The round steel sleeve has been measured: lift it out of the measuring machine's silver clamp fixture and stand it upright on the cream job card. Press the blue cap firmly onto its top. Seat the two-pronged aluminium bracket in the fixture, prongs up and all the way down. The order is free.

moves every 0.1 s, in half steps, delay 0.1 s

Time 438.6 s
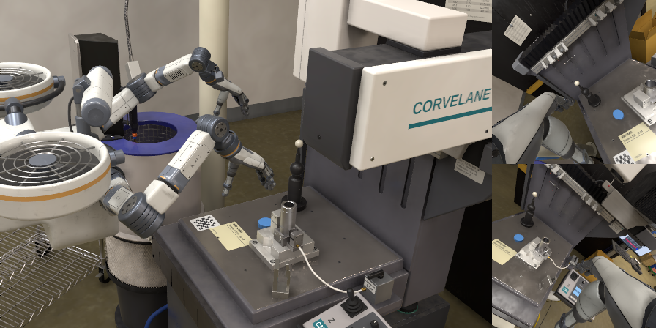C527 R506675566499600500587501549096t515488623i521606624m504606625r487607622l472604602e447665514 L493669677500600499412500452096t515512623i521394624m504394625r487393622l472396602e419654693

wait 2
Ri501500500r500489501l500498501
Ri502500500m501500500r500458494l502476507
Ri502500500m502500500r502437467l506446496
Rm502500500r503449447l507439468
Rr502476456l505461455
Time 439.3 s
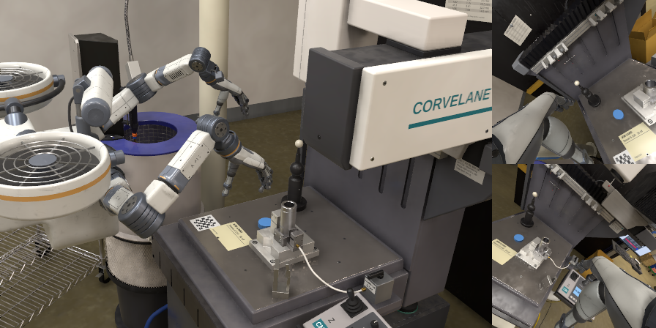C527 R506675566499600500587501549096t515488623i523605624m505606625r488563614l474577609e447665514 L493669677500600499412500452096t515512623i521394624m504394625r487393622l472396602e419654693

Rl501489465
Rr500500496l500501484
Rt500501500i501499500m500499500r500501496
R501510510502500497500t500512501i501492501m500488500r500501496l501500497 L487496507
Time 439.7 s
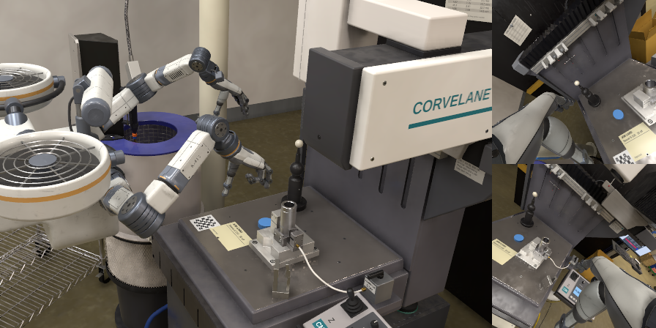C527 R506675566499600500587501549096t515488623i523606624m506606625r490539570l478539563e447665514 L493669677500600499412500452096t515512623i521394624m504394625r487393622l472396602e419654693

R504526525505500491500i500492501 L467490514
R509544542510500483500t500507501i500493501m500490500 L442480525
R510558556514498476500t500503500i500495500l500500499 L425474531
R512564569516498475500t500506501m500497500r500500499l500500499 L413470536e437494543
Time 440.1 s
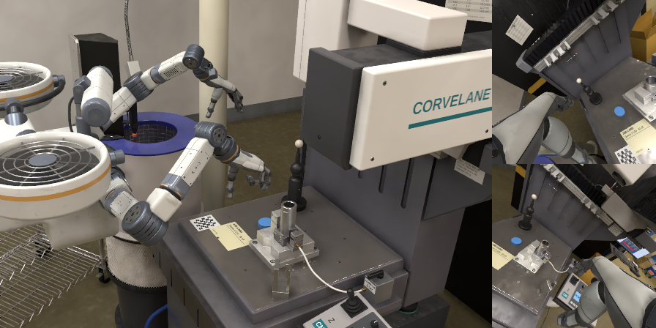C527 R508682573509599505587490549082t515499624i524597626m506594625r490540566l479539560e453680514 L484666681500600500412500452096t515512623i521394624m504394625r487393622l472396602e411654700

R513564574517500473500t500502500m500499500 L412470538e424482537
R512562573516500472500 L415472537e419476530
R512560576514498476500m500501500 L420474533e425482522
R515556580511498481500 L434478527e437488515
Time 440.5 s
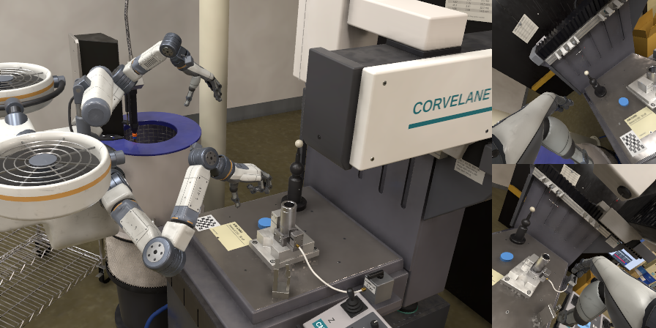C527 R511694588526595516583469547077t515502625i524594625m506593625r490540566l479539559e458699520 L468660689501600500412501452096t515512623i521394624m504394625r487393622l472396602e398651707

R518552581509498484500r500500501e520532530 L452484521e454492509
R521546585506498490500e536546555 L470490513
R521538590 L488496505
R523532593498500503500
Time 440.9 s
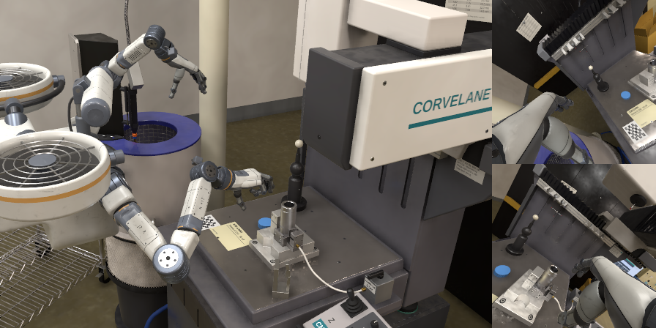C527 R515707609537590523578457546078t515501624i524594625m506593625r490540566l479539559e466711532 L456657694501600500412500452096t515512623i521394624m504394625r487393622l472396602e387650709

R523526593494498510500 L502500501
R524520596490498513500
R524516596489498515500
R524512596488498516500
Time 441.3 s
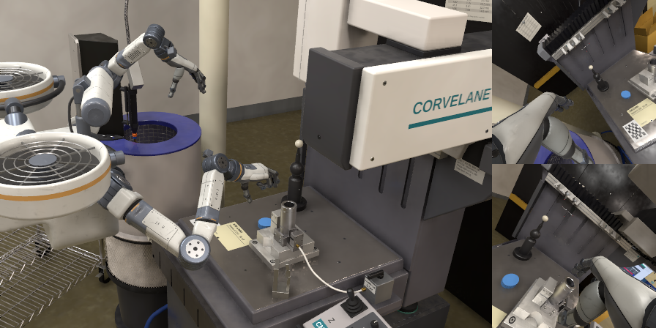C527 R520712630530594518580465549078t515501624i524594625m506593625r490540566l479539559e477714557 L456657694500600500412500452096t515512623i521394624m504394625r487393622l472396602e387650709

R525510599486496520500
R526506597486498520500
R526506597486498520500
R526504593490498517500
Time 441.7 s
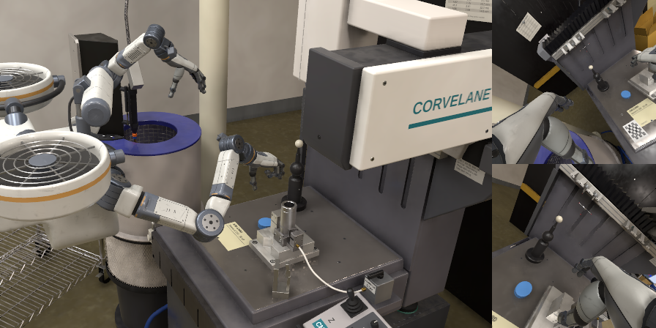C527 R525714649517598510582480553078t515501624i524594625m506593625r490540566l479539559e481708576 L456657694500600500412500452096t515512623i521394624m504394625r487393622l472396602e387650709

R524502584491498516500
R519502568493498512500
R514502553495498509500
R510502531
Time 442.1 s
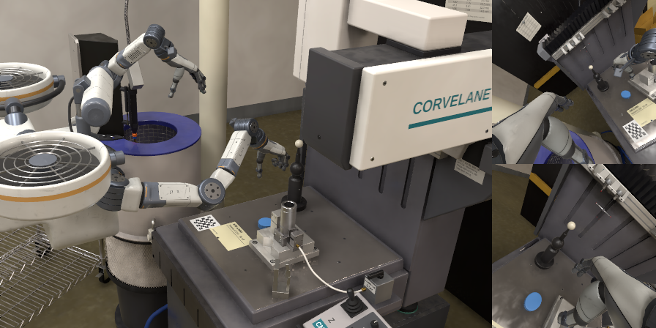C527 R529714669504600502583495556078t515501624i524594625m506593625r490540566l479539559e478694600 L456657694500600500412500452096t515512623i521394624m504394625r487393622l472396602e387650709

R506502510
hold
hold
hold
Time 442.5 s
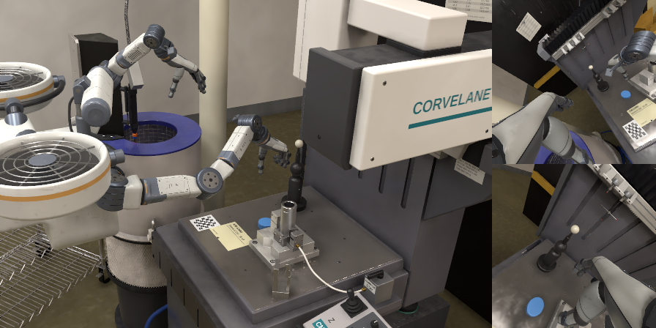C527 R530714671503600502583496556078t515501624i524594625m506593625r490540566l479539559e478693602 L456657694500600500412500452096t515512623i521394624m504394625r487393622l472396602e387650709

hold
hold
R500508500e500504500 L500508500e500508500
R500520500e500516500 L500520500e500518500
R500530500e499528502 L500530500e500530500
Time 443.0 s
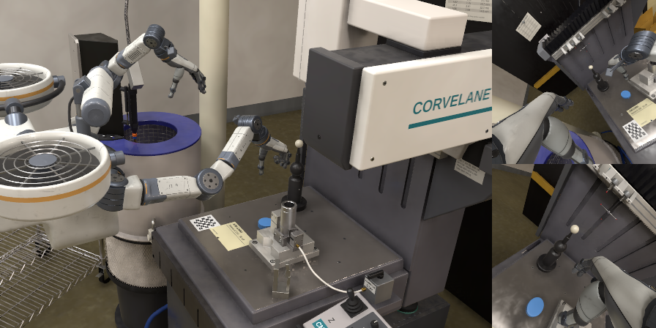C527 R530715671503600502583496556078t515501624i524594625m506593625r490540566l479539559e478694602 L456657694500600500412500452096t515512623i521394624m504394625r487393622l472396602e387650709

R500540500e500538500 L500540500e499538502
R500548500e500544500 L500548500e498544503
R500546500e500542500 L500546500e499542502
R500542500e500540500 L500542500e500540500
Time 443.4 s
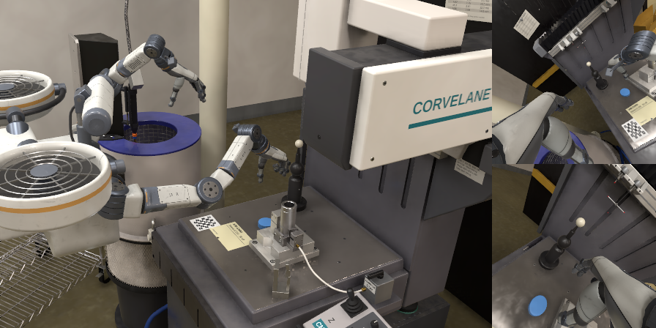C527 R530725671503600502583496556078t515501624i524594625m506593625r490540566l479539559e478704601 L456667694500600500412500452096t515512623i521394624m504394625r487393622l472396602e387661710

R501540498e500538500 L500538500e500540500
R501536498e500536500 L500534500e501536498
R500538500e499536502 L500538500e500538500
R500536500e499534502 L500536500e500536500
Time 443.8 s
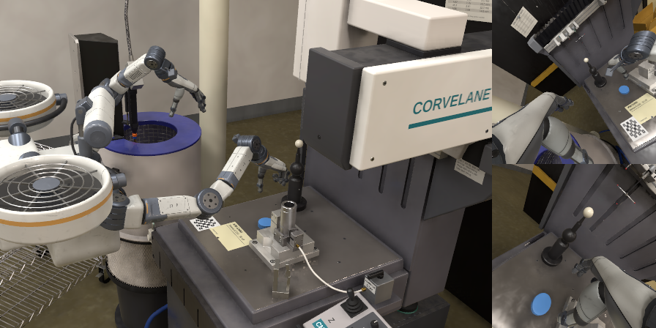C527 R530734671503600502583496556078t515501624i524594625m506593625r490540566l479539559e478713601 L456676694500600500412500452096t515512623i521394624m504394625r487393622l472396602e387669710

R500536500e499534502 L500536500e500536500
R500532500e499532502 L500532500e499534497
R500534500e499536502 L500536500e501536498
R500538500e499536502 L500538500e500538500
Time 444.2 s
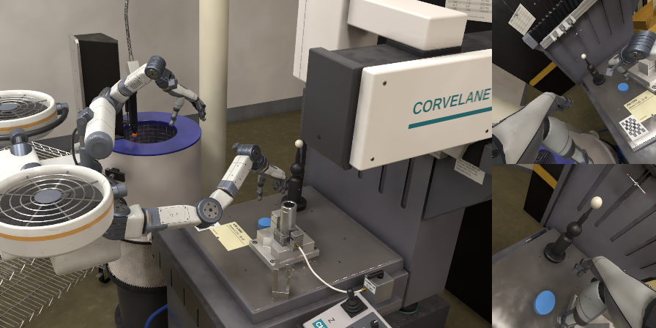C527 R530742671503600502583496556078t515501624i524594625m506593625r490540566l479539559e478721601 L456684694500600500412500452096t515512623i521394624m504394625r487393622l472396602e387677710

R500538500e500536500 L500538500e500538500
R500536500e500536500 L500536500e501536498
R500536500e500536500 L500536500e501536498
R500538500e499536502 L500538500e501538498
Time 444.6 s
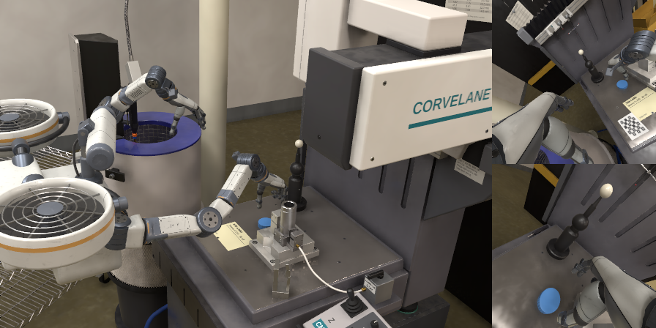C527 R530750671503600502583496556078t515501624i524594625m506593625r490540566l479539559e478729601 L456692694500600500412500452096t515512623i521394624m504394625r487393622l472396602e387686710

R500532500e499534502 L500532500e502536497
R500522500e501526503 L500520500e503528495
L498508499
hold
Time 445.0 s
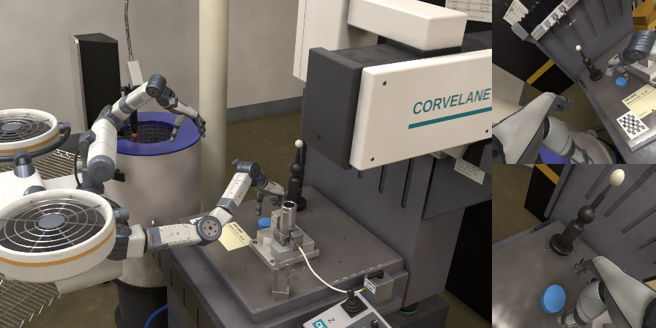C527 R530756671503600502583496556078t515501624i524594625m506593625r490540566l479539559e478734602 L456698694500600500412500452096t515512623i521394624m504394625r487393622l472396602e387691709

L500502500
hold
R500502500
R498504499
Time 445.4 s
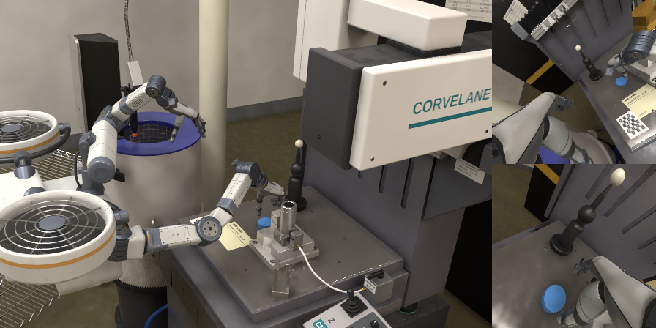C527 R530756671503600502583496556078t515501624i524594625m506593625r490540566l479539559e478734602 L456698694500600500412500452096t515512623i521394624m504394625r487393622l472396602e387691709

R496516500
R494534503
R494548503499502502500
R494552503
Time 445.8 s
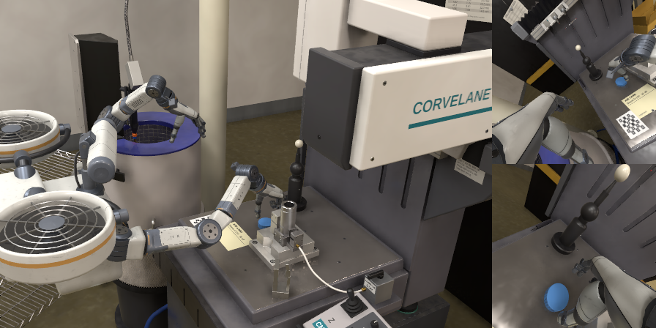C527 R529760672503600502583496556078t515501624i524594625m506593625r490540566l479539559e478737601 L456698694500600500412500452096t515512623i521394624m504394625r487393622l472396602e387691709

R496546500
R498534499
R500520500
hold
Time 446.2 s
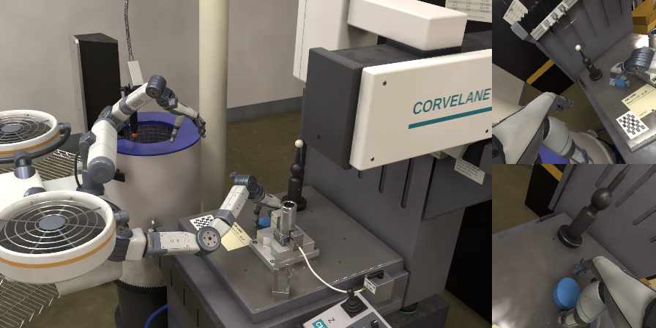C527 R528770672503600502583497555078t515501624i524594625m506593625r490540566l479539559e477743600 L456698694500600500412500452096t515512623i521394624m504394625r487393622l472396602e387691709

hold
hold
R500502500
R500506500
R500510500
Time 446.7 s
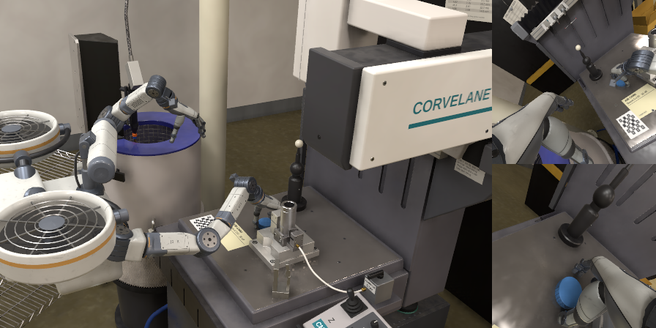C527 R528770672503600502583497555078t515501624i524594625m506593625r490540566l479539559e477743600 L456698694500600500412500452096t515512623i521394624m504394625r487393622l472396602e387691709

R500512500
R500500500
hold
hold
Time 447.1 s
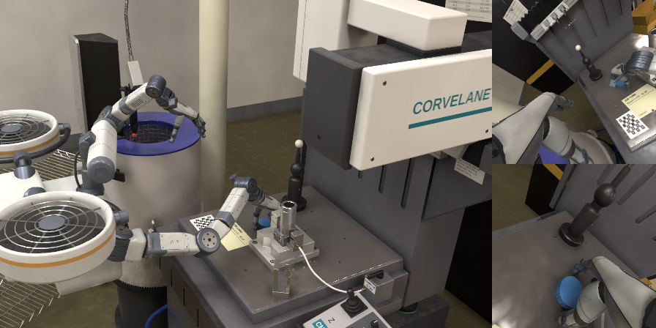C527 R528771672502600501583497555078t515501624i524594625m506593625r490540566l479539559e477744600 L456698694500600500412500452096t515512623i521394624m504394625r487393622l472396602e387691709

hold
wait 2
R497498501t500505500i500495500m500495500
R496498500t500512500i500488500m500488500
Rt500512500i500488500m500488500
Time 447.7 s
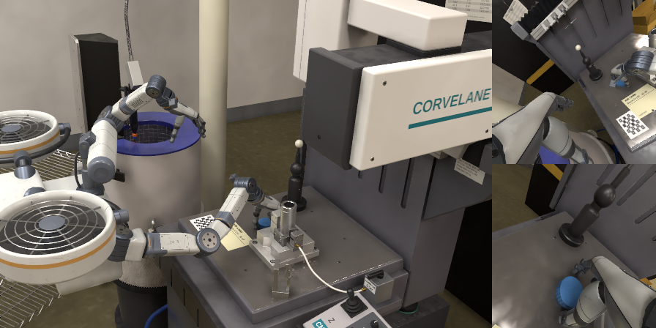C527 R528771672503600502583497555073t515503624i524591625m506591625r490540566l479539559e477744600 L456698694500600500412500452096t515512623i521394624m504394625r487393622l472396602e387691709

R498500499t500511500i500488500m500488500
Rt500510500
Rt500498500i500495500m501500500
Rt500502500i500499500m500499500r500500499
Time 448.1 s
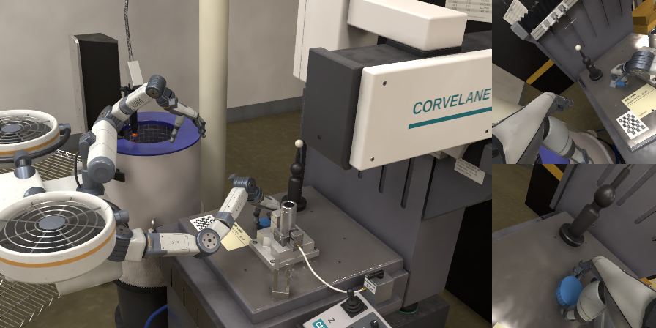C527 R528771672503600502583497555052t515512625i524579626m506580626r490540566l479539559e477744600 L456698694500600500412500452096t515512623i521394624m504394625r487393622l472396602e387691709

Rt501507499i499498500m500497499r500501498l500500498
Rt501513499i499497500m500494499r500500497l501500497
Rr500500497
Rt500512499i500493499m500493499r500500497l501501497
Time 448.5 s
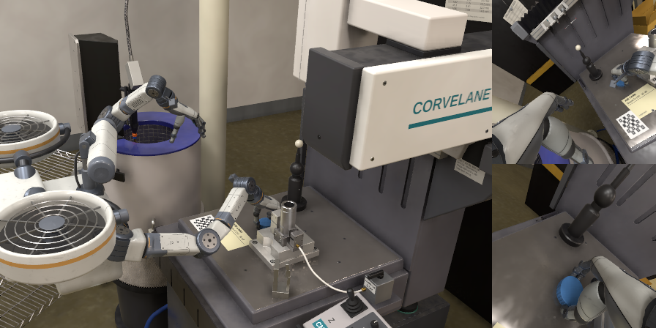C527 R528771672503600502583497555051t515513624i524579626m506579626r490540564l479539557e477744600 L456698694500600500412500452096t515512623i521394624m504394625r487393622l472396602e387691709

Rr500500497
R500498500m500492498r500500497l500500498
R500490500r500500497l500500498
R500478500
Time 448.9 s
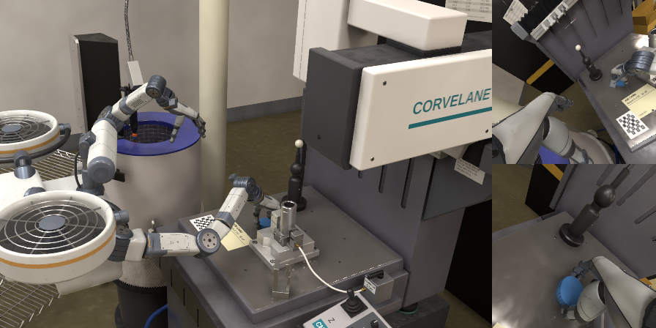C527 R528770672503600502583497555050t515513625i524578625m506579625r490540561l479540554e477744600 L456698694500600500412500452096t515512623i521394624m504394625r487393622l472396602e387691709

R498468499r500501497l500501498
R498468499
R499478502
Rm500494499r500501499l500501499
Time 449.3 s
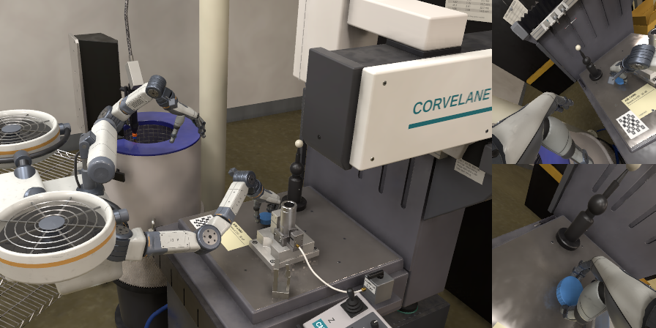C527 R527764672503600502583497555050t515513625i524578625m506578625r490541557l478541552e477741600 L456698694500600500412500452096t515512623i521394624m504394625r487393622l472396602e387691709

hold
hold
R499486497r499501499
R499468493
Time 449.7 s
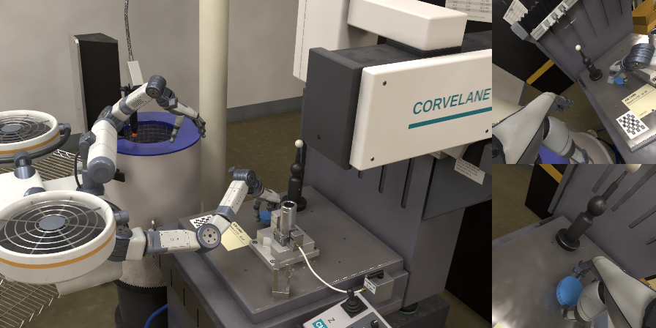C527 R527763672503600502583497555051t515513625i524578625m507579625r490542557l478541551e477740601 L456698694500600500412500452096t515512623i521394624m504394625r487393622l472396602e387691709

R500448491
R499436490500502500500
R500422488501504498500
R499416486502506497500
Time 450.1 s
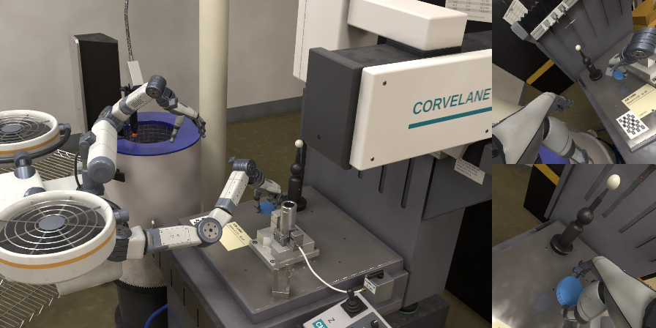C527 R527751670503600502584496554051t515513625i524578625m507579625r490542556l478542551e478735601 L456698694500600500412500452096t515512623i521394624m504394625r487393622l472396602e387691709

R500414484502506497500
R502414480502506497500
R504418477501506498500
R508418470502506497500
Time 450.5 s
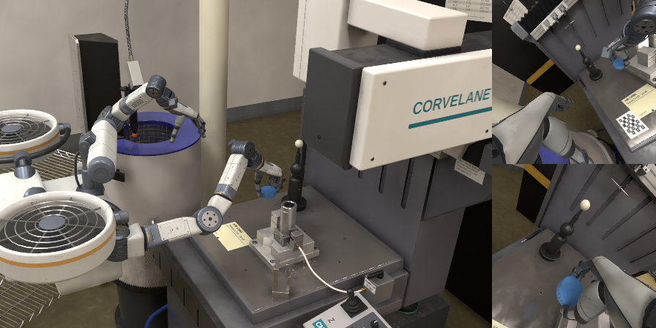C527 R528732666506600503586493550051t515513625i524578625m507579625r490542556l478542551e479725601 L456698694500600500412500452096t515512623i521394624m504394625r487393622l472396602e387691709

R511426460502506497500
R517434450502506497500t501513499r500501499
R524446438502506497500
R529462429502506497500
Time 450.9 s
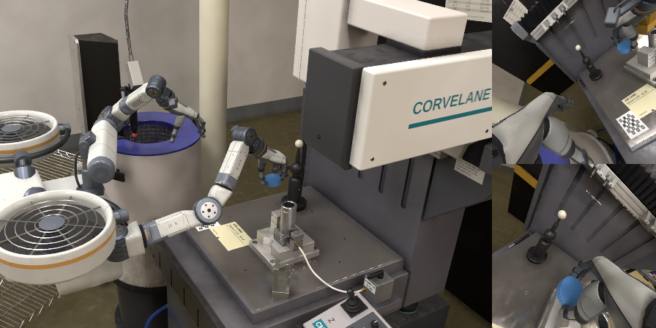C527 R531716656509600505588490546051t515513625i524578625m507579625r490542556l478542551e479715599 L456698694500600500412500452096t515512623i521394624m504394625r487393622l472396602e387691709

R533482425502506497500
R536494424501506498500e518506448
R535500426501504498500e516508447
R531502433
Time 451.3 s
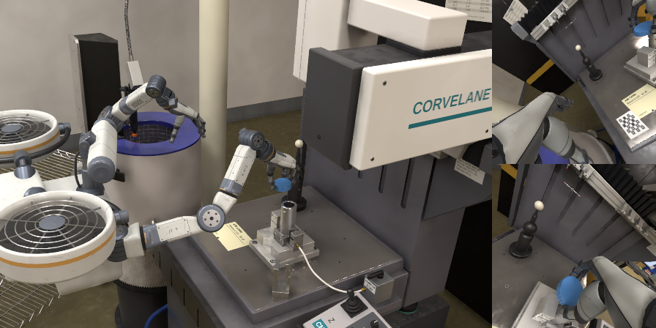C527 R538712640511599506590488542050t515513625i524578625m507579625r490543556l478542551e482714589 L456698694500600500412500452096t515512623i521394624m504394625r487393622l472396602e387691709

R526502446
R519500462498502499500
R509500480
hold
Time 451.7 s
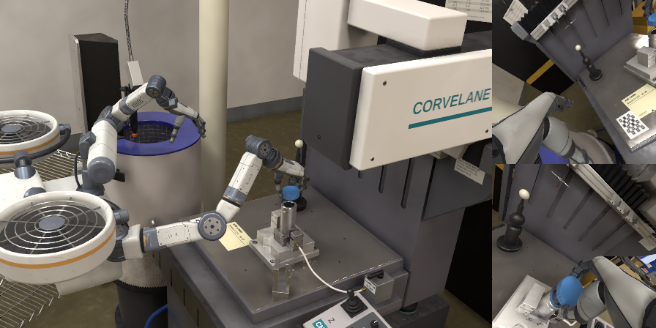C527 R543713629512599505590487541050t515513625i524578625m507579625r490543556l478542551e484715581 L456698694500600500412500452096t515512623i521394624m504394625r487393622l472396602e387691709

R500500500
hold
R500500500
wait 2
R495516504
R493530508502500501500
R493532508501500503500
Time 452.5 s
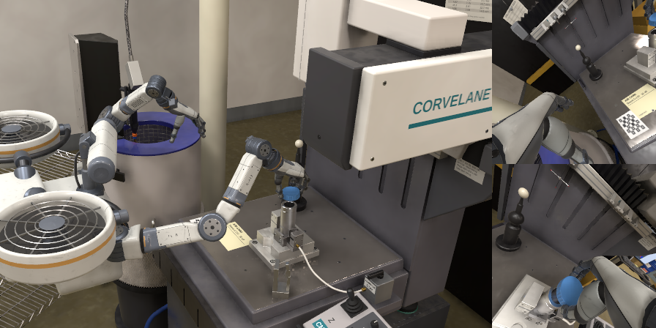C527 R543714629512599505590487541050t515513625i524578625m507579625r490543556l478542551e484717580 L456698694500600500412500452096t515512623i521394624m504394625r487393622l472396602e387691709

R494526506
R496520503
R500516500
R500512500
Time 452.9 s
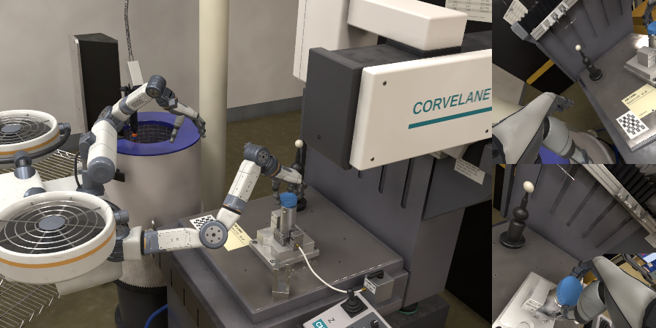C527 R541720630511599505590488541050t515513625i524578625m507579625r490543556l478542551e485722579 L456698694500600500412500452096t515512623i521394624m504394625r487393622l472396602e387691709

R500510500
R502508501
R505504503t502512498i499494499
R505504503499500502500
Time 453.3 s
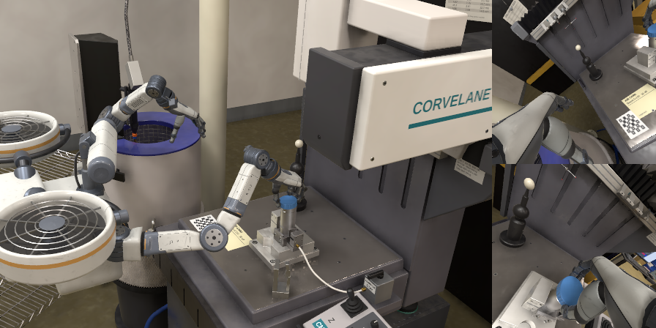C527 R542722630511599506590488541050t515513625i524578625m507578625r490543556l478542551e485724579 L456698694500600500412500452096t515512623i521394624m504394625r487393622l472396602e387691709

R505504503
R505502503498500503500
R503504502497500505500
R499506502498500508500
